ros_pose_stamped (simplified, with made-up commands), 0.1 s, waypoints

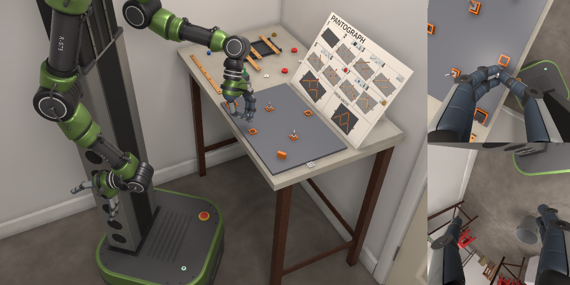R -82 -238 718, -52 -11 -85, 85 -6 -52, 126, tips 0 -75 146, 12 74 147, -12 74 147. L 335 138 872, 36 2 -93, -51 -83 -22, 0, tips 0 7 146, 12 -8 147, -12 -4 146. Base. Camera 608 -1019 1869, -23 69 -69, 96 29 -4
right_pose: {position: {x: -0.0819, y: -0.2377, z: 0.7178}, orientation: {x: -0.689, y: -0.670, z: 0.235, w: 0.148}}
right_gripper: {position: 0.1261}
right_thumb: {thumb_x: 0.0000, thumb_y: -0.0749, thumb_z: 0.1456}
right_index: {index_x: 0.0115, index_y: 0.0736, index_z: 0.1467}
right_middle: {middle_x: -0.0115, middle_y: 0.0736, middle_z: 0.1467}
left_pose: {position: {x: 0.3353, y: 0.1377, z: 0.8718}, orientation: {x: -0.941, y: 0.285, z: -0.174, w: 0.062}}
left_gripper: {position: 0.0000}
left_thumb: {thumb_x: 0.0000, thumb_y: 0.0069, thumb_z: 0.1455}
left_index: {index_x: 0.0115, index_y: -0.0082, index_z: 0.1471}
left_middle: {middle_x: -0.0115, middle_y: -0.0041, middle_z: 0.1459}
base: {forward: 0.0000, left: 0.0000, turn_left: 0.000}

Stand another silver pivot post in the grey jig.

right_pose: {position: {x: -0.0816, y: -0.2375, z: 0.7180}, orientation: {x: -0.689, y: -0.671, z: 0.232, w: 0.148}}
left_pose: {position: {x: 0.3350, y: 0.1354, z: 0.8607}, orientation: {x: -0.940, y: 0.287, z: -0.176, w: 0.060}}
left_gripper: {position: 0.0001}
left_thumb: {thumb_x: 0.0000, thumb_y: 0.0027, thumb_z: 0.1437}
left_index: {index_x: 0.0115, index_y: -0.0030, index_z: 0.1452}
left_middle: {middle_x: -0.0115, middle_y: -0.0031, middle_z: 0.1455}
base: {forward: 0.0001, left: 0.0010, turn_left: 0.000}
